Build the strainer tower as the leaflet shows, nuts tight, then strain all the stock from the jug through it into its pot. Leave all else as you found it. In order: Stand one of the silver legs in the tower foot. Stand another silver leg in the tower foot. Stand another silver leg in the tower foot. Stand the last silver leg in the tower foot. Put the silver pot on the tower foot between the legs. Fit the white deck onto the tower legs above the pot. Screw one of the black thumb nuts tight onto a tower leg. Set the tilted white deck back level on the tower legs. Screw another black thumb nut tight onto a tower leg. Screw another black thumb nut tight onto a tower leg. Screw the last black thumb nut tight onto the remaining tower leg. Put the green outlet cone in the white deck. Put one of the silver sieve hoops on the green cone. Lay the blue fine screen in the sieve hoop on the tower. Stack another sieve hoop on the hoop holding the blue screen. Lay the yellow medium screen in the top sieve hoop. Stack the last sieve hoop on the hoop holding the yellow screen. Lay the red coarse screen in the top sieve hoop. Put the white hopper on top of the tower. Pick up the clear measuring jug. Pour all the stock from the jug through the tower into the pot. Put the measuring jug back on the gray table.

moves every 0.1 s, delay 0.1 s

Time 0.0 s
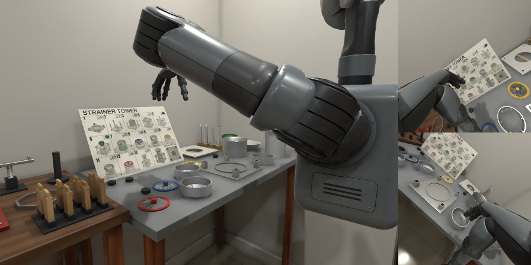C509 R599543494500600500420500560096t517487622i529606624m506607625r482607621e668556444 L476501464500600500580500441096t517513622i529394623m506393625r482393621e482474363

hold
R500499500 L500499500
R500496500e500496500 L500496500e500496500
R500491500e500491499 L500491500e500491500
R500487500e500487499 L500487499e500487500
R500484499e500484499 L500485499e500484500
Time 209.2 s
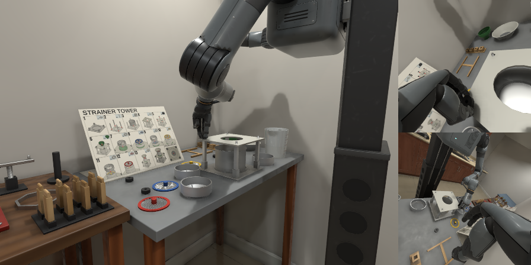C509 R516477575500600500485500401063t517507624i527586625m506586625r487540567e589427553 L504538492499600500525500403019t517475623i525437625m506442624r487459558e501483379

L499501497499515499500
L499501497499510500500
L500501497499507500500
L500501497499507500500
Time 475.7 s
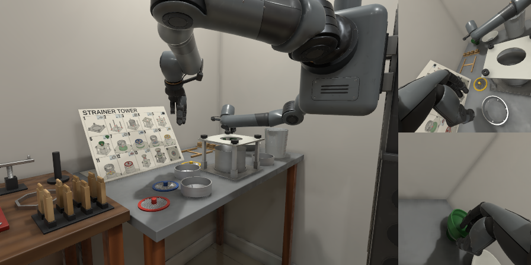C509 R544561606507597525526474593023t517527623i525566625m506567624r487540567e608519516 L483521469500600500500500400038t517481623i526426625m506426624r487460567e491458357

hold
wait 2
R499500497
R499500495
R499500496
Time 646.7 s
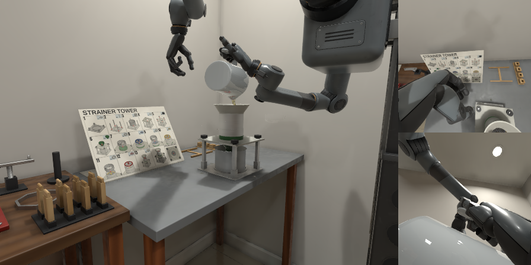C509 R514463472403515516487402511000t568596578i525544562m506543553r486542548e641504498 L487472496554583511583449478026t517475623i525433625m506432624r487460566e490414393

R507495510492500504500
R507495511492501505500
R507496512492501505500
R507496513491500505500
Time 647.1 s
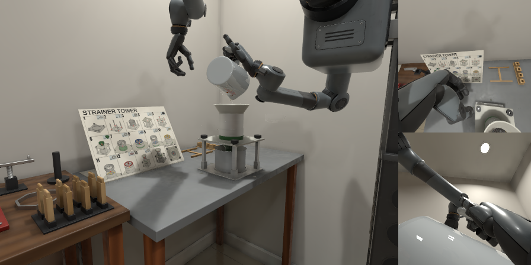C509 R517461476402510515494403523000t568596578i525544562m506543553r486542548e644503500 L488472496554583511583449478026t517475623i525433625m506432624r487460566e490414393

R508496515490500506500
R509496515491500505500
R509497514491501505500
R509498514491501505500
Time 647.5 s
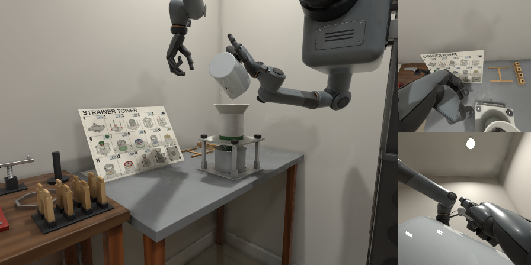C509 R521459483401504514501407536000t568596578i525544562m506543553r486542548e647501502 L487472496554583511583449478026t517475623i525433625m506432624r487460566e490414393

R508498513492500504500
R507497511494500504500
R504499506
R501500502499501501500
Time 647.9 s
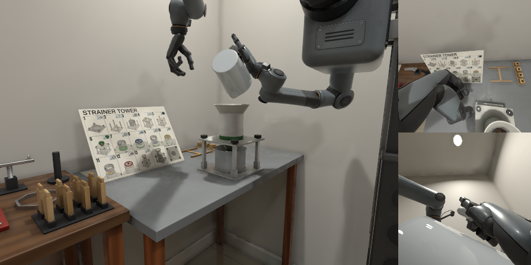C509 R524459488401499514507411546000t568595578i525544562m506543553r486542548e650500502 L488472496554583511583449478026t517475623i525433625m506432624r487460566e490414393

R500500500499500500500
hold
hold
hold
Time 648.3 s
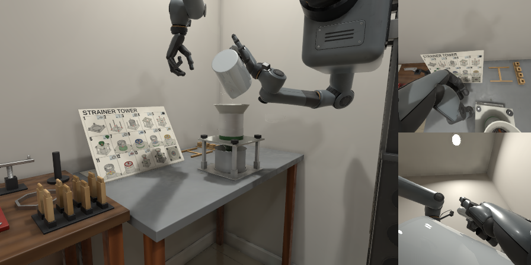C509 R524459488401499514507412546000t568595578i525544562m506543553r486542548e650500502 L487472496554583511583449478026t517475623i525433625m506432624r487460566e490414393

hold
hold
hold
hold
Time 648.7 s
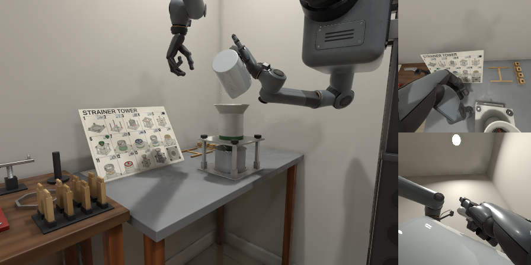C509 R524459488401499514507412546000t568595578i525544562m506543553r486542548e650500502 L488472496554583511583449478026t517475623i525433625m506432624r487460566e490414393

R495497499502502499500
R491495499504504497500
R490495500507505495500
R492496500510507493500
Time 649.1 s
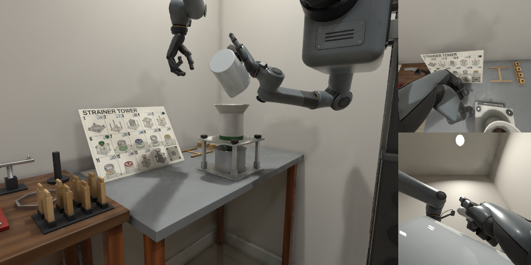C509 R521458488402501518506409542000t568595578i525544562m506543553r486542548e647501501 L488472496554583511583449478026t517475623i525433625m506432624r487460566e490414393

R495497501511509492500
R497497502511510491500
R498498504511510490500
R499499505510511490500
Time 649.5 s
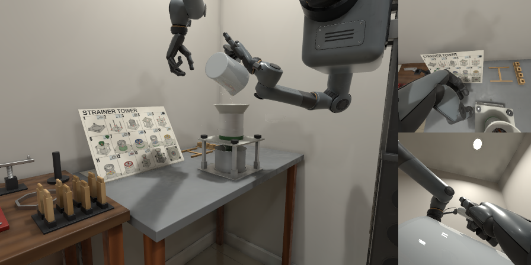C509 R519457490406509532499403526000t568595578i525544562m506543553r486542548e644504498 L488472496554583511583449478026t517475623i525433625m506432624r487460566e490414393

R499500506509512490500
R500500507509512490500
R501500509508512490500
R501500511508512490500
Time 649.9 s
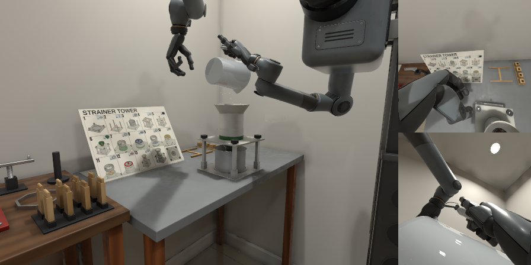C509 R519457493415517550488402512000t568595578i525544562m506543553r486542548e642507492 L487472496554583511583449478026t517475623i525433625m506432624r487460566e490414393

R502500513508513489500
R503501514507513488500
R503501515506512488500
R504501516505512488500
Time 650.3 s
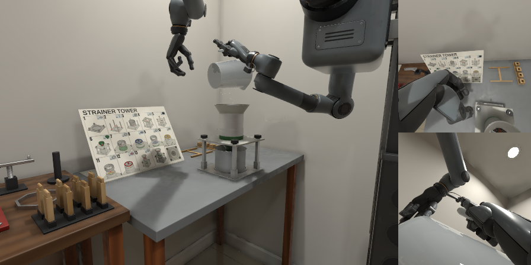C509 R520458500430523567473404505000t568596578i525544562m506543553r486542548e640509486 L488472496554583511583449478026t517475623i525433625m506432624r487460566e490414393

R505502518505513488500
R505502519505512488500
R506502520504512487500
R507503521503512487500
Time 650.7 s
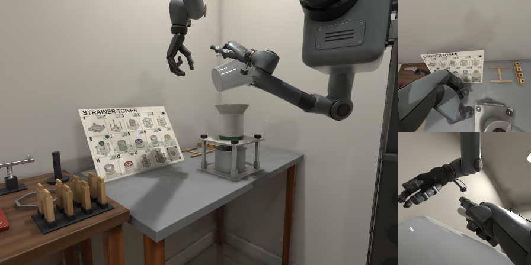C509 R523459509448529581457410504000t568596578i525544562m506543553r486542548e636511482 L488472496554583511583449478026t517475623i525433625m506432624r487460566e490414393

R507504522503513487500
R508504523503513486500
R509505524502512486500e489500500
R510506524500512487500e490499504
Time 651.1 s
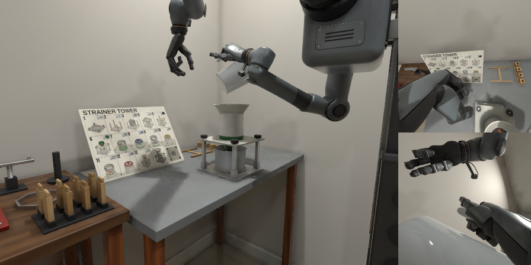C509 R527461519471533590441420510000t568596578i525544562m506543553r486542548e631511479 L487472496554583511583449478026t517475623i525433625m506432624r487460566e490414393

R511506525500513487500e489498508
R511507525500513487500e490497514
R511508526499512487500e491497512
R513509526498512487500e490498506
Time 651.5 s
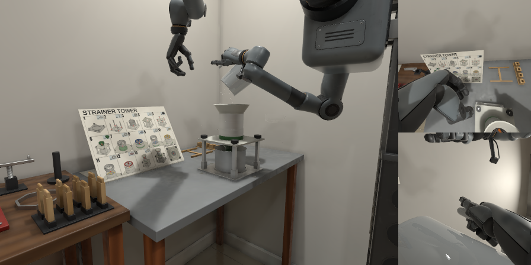C509 R532465531495536593429433522000t568596578i525544562m506543553r486542548e628511483 L488472496554583511583449478026t517475623i525433625m506432624r487460566e490414393

R514510525497513487500
R515511525497513487500
R515512525497512487500
R515513524496512487500
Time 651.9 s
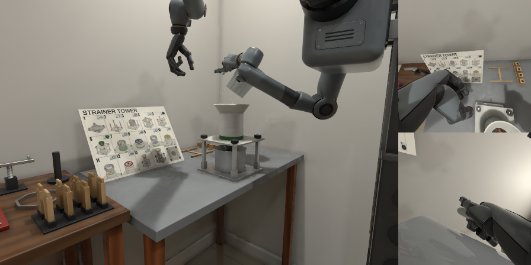C509 R539470542520538590423448538000t568596578i525544562m506543553r486542548e624510485 L487472496554583511583449478026t517475623i525433625m506432624r487460566e490414393

R516514524495513487500e493496510
R517515523495513488500e494496512
R518517523494512488500
R518518521493512489500e495497508
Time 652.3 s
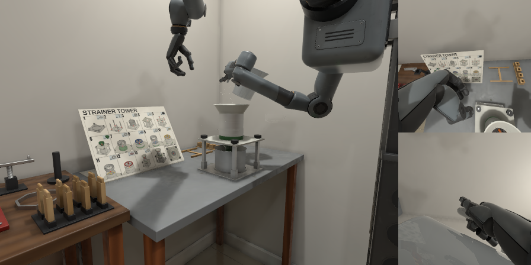C509 R547476553544538582424466556000t568596578i525544562m506543553r486542548e621509488 L487472496554583511583449478026t517475623i525433625m506432624r487460566e490414393

R519519519493513489500e496496510
R519520518493513489500
R520521518492513489500
R520523516491513490500
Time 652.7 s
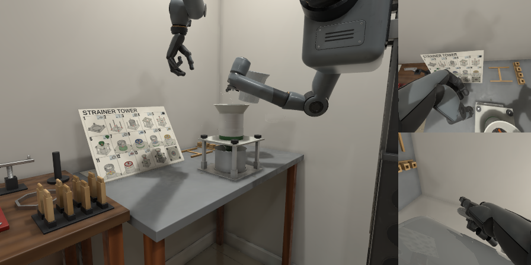C509 R556485561564536568432485572000t568596578i525544562m506543553r486542548e619507492 L488472496554583511583449478026t517475623i525433625m506432624r487460566e490414393

R522525515491513491500
R524526514492514492500
R526528513493515494500
R527530511495516496500
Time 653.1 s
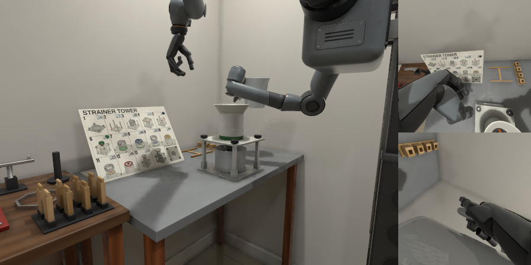C509 R566497567581533548448503585000t568596578i525544562m506543553r486542548e617507492 L487472496554583511583449478026t517475623i525433625m506432624r487460566e490414393

R527529509497516498500
R526528507498516499500
R523525503499514500500
R517519501500510500500
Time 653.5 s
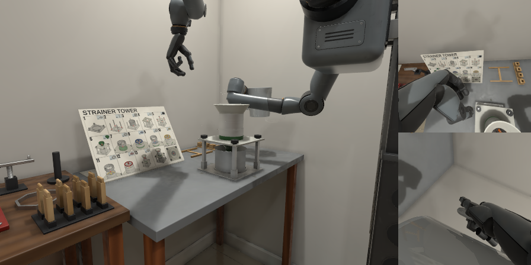C509 R578510570591532525471508595000t568596578i525544562m506543553r486542548e616507492 L488472496554583511583449478026t517475623i525433625m506432624r487460566e490414393

R509510500500506500500
hold
R500499500
hold
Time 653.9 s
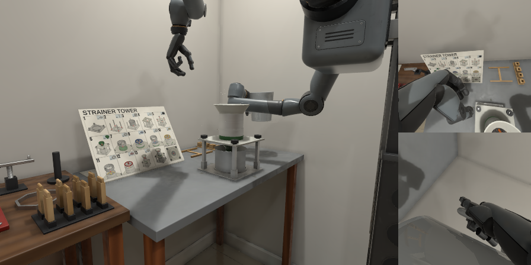C509 R582514570593532519478508597000t568596578i525544562m506543553r486542548e616507492 L488472496554583511583449478026t517475623i525433625m506432624r487460566e490414393

hold
hold
R506506500499503501500
R512514499499507501500
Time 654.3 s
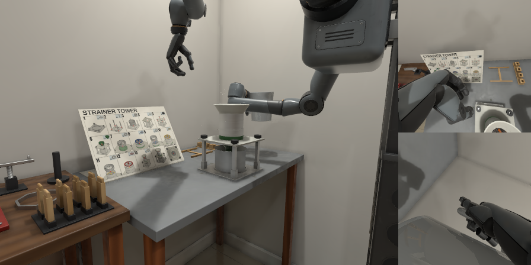C509 R582514570593533518478508597000t568596578i525544562m506543553r486542548e616507492 L488472496554583511583449478026t517475623i525433625m506432624r487460566e490414393

R517522498500511500500
R521526497500513500500
R523529496500514500500
R523531493500515500500
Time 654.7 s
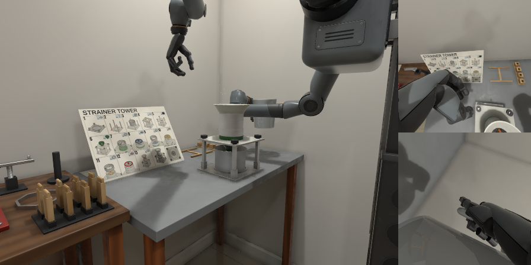C509 R590524569594533502495508600000t568596578i525544562m506543553r486542548e616507491 L488472496554583511583449478026t517475623i525433625m506432624r487460566e490414393

R523531491500516501500
R523531490499516501500
R523533489499515500500
R522534488500514500500
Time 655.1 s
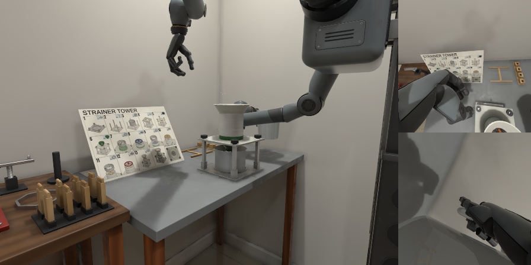C509 R600539564592533479519508598000t568596578i525544562m506543553r486542548e615507490 L488472496554583511583449478026t517475623i525433625m506432624r487460566e490414393

R519533488500512501500
R516530490500509501500
R512526492500506501500
R508521494499504501500
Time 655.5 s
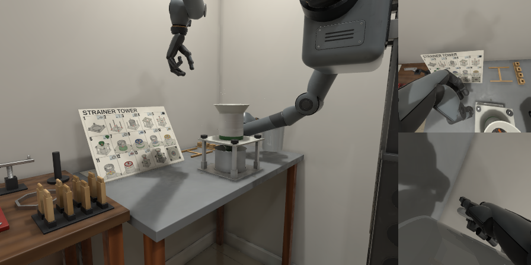C509 R608553559587533464535508593000t568596578i525544562m506543553r486542548e613507490 L488472496554583511583449478026t517475623i525433625m506432624r487460566e490414393

R504516496
R502513498
R501508499
R500502500
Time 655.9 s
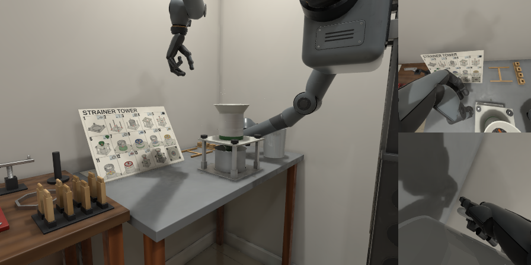C509 R610560558586533462537509592000t568596578i525544562m506543553r486542548e611506490 L487472496554583511583449478026t517475623i525433625m506432624r487460566e490414393

hold
hold
hold
hold
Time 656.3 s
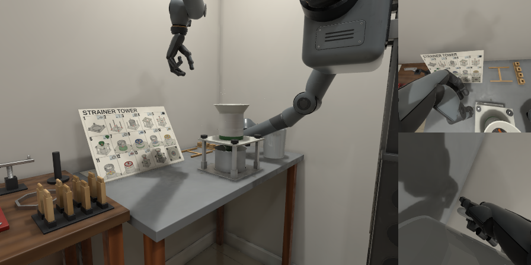C509 R610560558586533462537509592000t568596578i525544562m506543553r486542548e611506490 L488472496554583511583449478026t517475623i525433625m506432624r487460566e490414393

R499499501
hold
hold
hold
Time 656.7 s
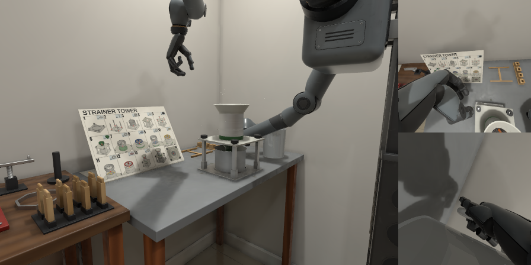C509 R609560558586533462537509592000t568596578i525544562m506543553r486542548e611506491 L488472496554583511583449478026t517475623i525433625m506432624r487460566e490414393

R500501500
R500503500
R500504500
R500504499
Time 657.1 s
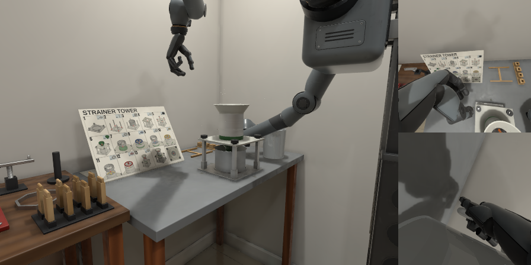C509 R609561558586533462537509592000t568596578i525544562m506543553r486542548e611506491 L488472496554583511583449478026t517475623i525433625m506432624r487460566e490414393

R500504499500500501500
R500504500
R500499500
hold
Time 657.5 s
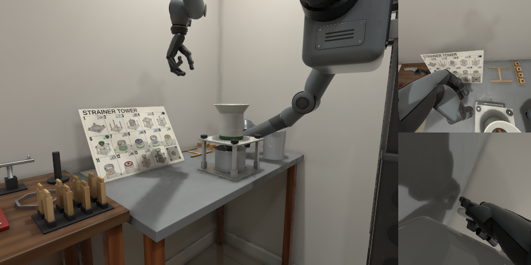C509 R609562558586534462537509592000t568595578i525544562m506543553r486542548e610506491 L488472496554583511583449478026t517475623i525433625m506432624r487460566e490414393

hold
R500500500500500499500
hold
hold
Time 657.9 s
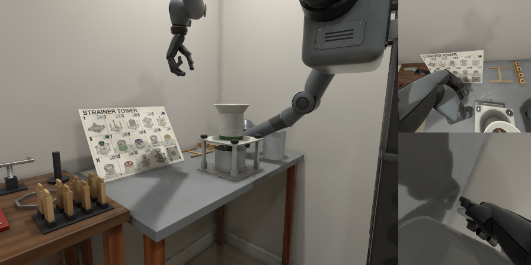C509 R609562558586533462537509592000t568596578i525544562m506543553r486542548e610506491 L488472496554583511583449478026t517475623i525433625m506432624r487460566e490414393

Rt500499501m500502497
R500501500i500500505m500499506r500498506
Ri500509527m500504531r501501529
Rt499500501i502531541m500527553r499521550
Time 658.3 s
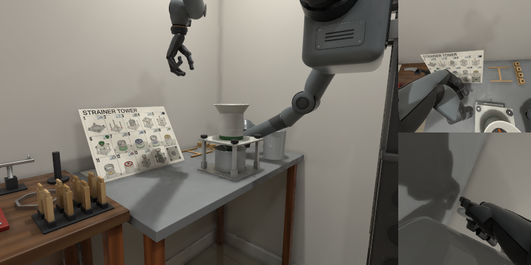C509 R609562558586534462537508592000t568595578i525543565m506542556r487540551e610506491 L488472496554583511583449478026t517475623i525433625m506432624r487460566e490414393

Rt499500501i502533534m500543549r498539549
Ri502527517m500535525
Ri501513504m500519508r498521509
Ri501507501m500508502r499508502
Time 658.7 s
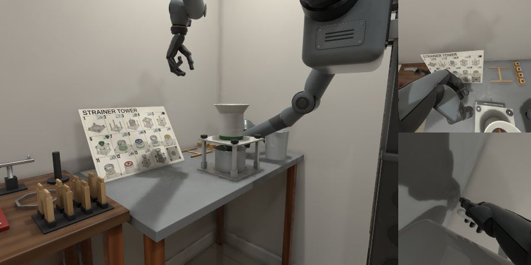C509 R609562558586533462537509592000t567595580i527576604m506579609r485574605e610506491 L488472496554583511583449478026t517475623i525433625m506432624r487460566e490414393

hold
hold
hold
hold
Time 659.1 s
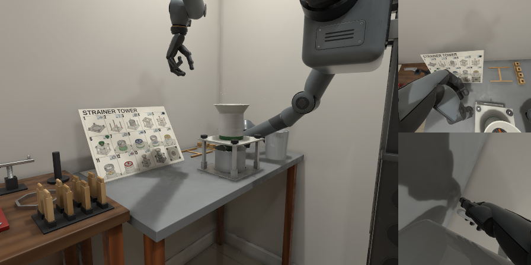C509 R609562558586533462537509592000t567595580i527581604m506585611r484579606e610506491 L488472496554583511583449478026t517475623i525433625m506432624r487460566e490414393

hold
hold
hold
hold
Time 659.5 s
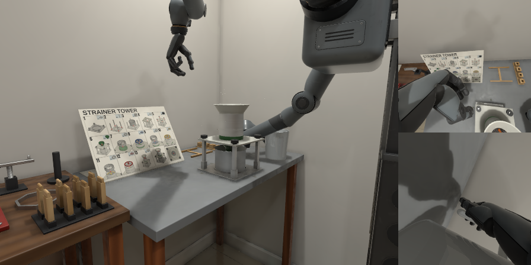C509 R609562558586533462537509592000t567595580i527581604m506585611r484579606e610506491 L488472496554583511583449478026t517475623i525433625m506432624r487460566e490414393

hold
hold
hold
hold
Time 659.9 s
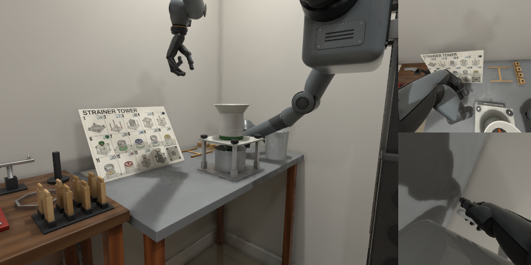C509 R609562558586533462537509592000t567595580i527581604m506585611r484579606e610506491 L488472496554583511583449478026t517475623i525433625m506432624r487460566e490414393

hold
R503500499
R505500498
R506499497500501500500
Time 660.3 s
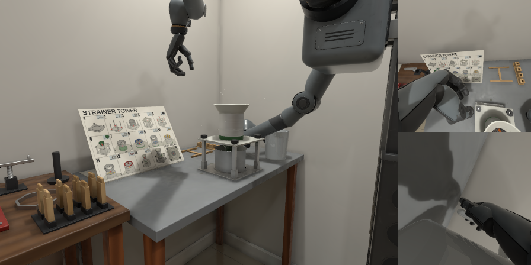C509 R610562558586533462537509592000t567595580i527581604m506585611r484579606e610506491 L487472496554583511583449478026t517475623i525433625m506432624r487460566e490414393

R506499497
R506499497500501500500
R506500497
R506500497500501500500
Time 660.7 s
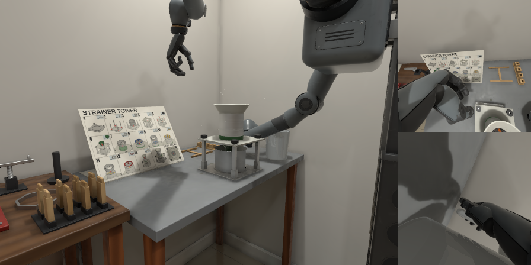C509 R613562557586534461539509592000t567595580i527581604m506585611r484579606e613507490 L488472496554583511583449478026t517475623i525433625m506432624r487460566e490414393

R505499498
Rt500499499
R501500499
hold
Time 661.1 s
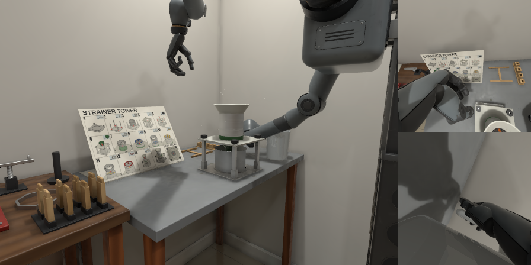C509 R614562556585534460539509592000t566595579i527581604m506585611r484579606e614508489 L488472496554583511583449478026t517475623i525433625m506432624r487460566e490414393

R500500500t501500500
hold
hold
R494496504
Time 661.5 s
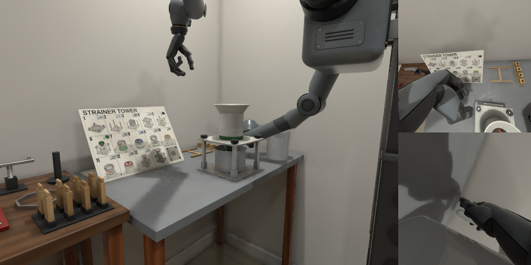C509 R614562556585534460539509592000t567595579i527581604m506585611r484579606e614508488 L488472496554583511583449478026t517475623i525433625m506432624r487460566e490414393

R488491508
R487485509
R487478509
R488469509
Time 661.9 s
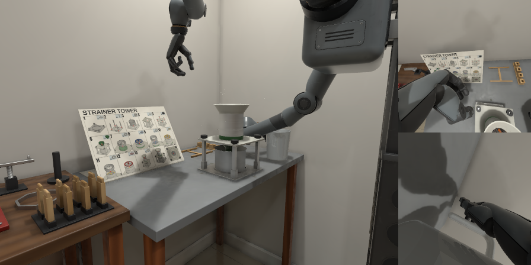C509 R610557559585533460539509592000t567595579i527581604m506585611r484579606e612506491 L487472496554583511583449478026t517475623i525433625m506432624r487460566e490414393

R490461508
R493457506
R494456504e498500499
R493455503e491500495
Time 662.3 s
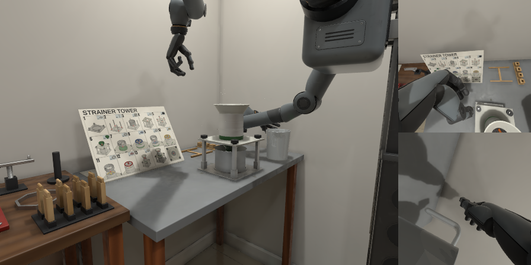C509 R606540562585534461539508592000t567595579i527581604m506585611r484579606e612506493 L488472496554583511583449478026t517475623i525433625m506432624r487460566e490414393

R492455501500498500500e489499493
R489456500500495499500e492499494
R486460499500493499500e494500496
R486469498500492499500
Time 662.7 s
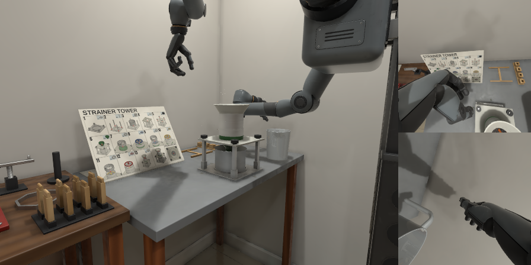C509 R601518563588534466533508594000t567595579i527581604m506585611r484579606e608506490 L487472496554583511583449478026t517475623i525433625m506432624r487460566e490414393

R488478499499493500500
R493489500499496500500
R498497500
hold
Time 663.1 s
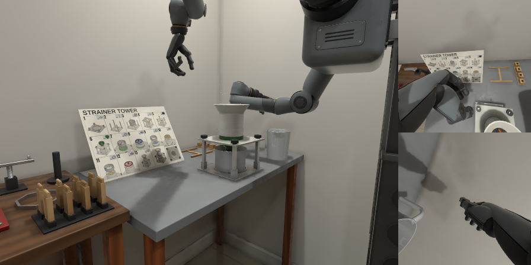C509 R598512562590534472526509596000t567595579i527581604m506585611r484579606e607506489 L488472496554583511583449478026t517475623i525433625m506432624r487460566e490414393

hold
hold
hold
hold
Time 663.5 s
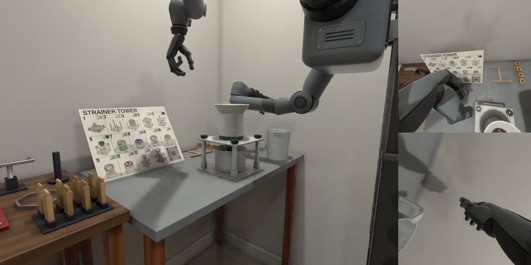C509 R598513562590534472527509596000t567595579i527581604m506585611r484579606e607506489 L488472496554583511583449478026t517475623i525433625m506432624r487460566e490414393

hold
hold
hold
hold
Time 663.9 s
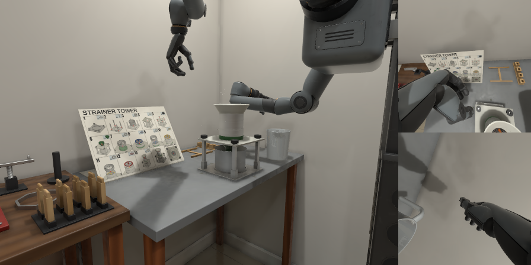C509 R598513562590534472527509596000t567595579i527581604m506585611r484579606e607506489 L488472496554583511583449478026t517475623i525433625m506432624r487460566e490414393

hold
hold
hold
hold
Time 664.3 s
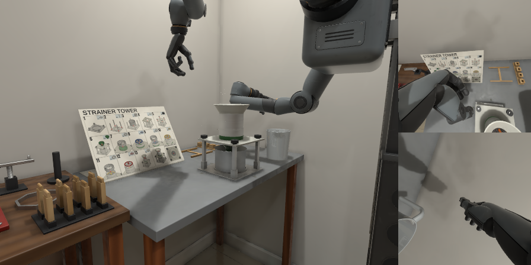C509 R598513562590534472527509596000t567595579i527581604m506585611r484579606e607506489 L488472496554583511583449478026t517475623i525433625m506432624r487460566e490414393

hold
hold
hold
hold
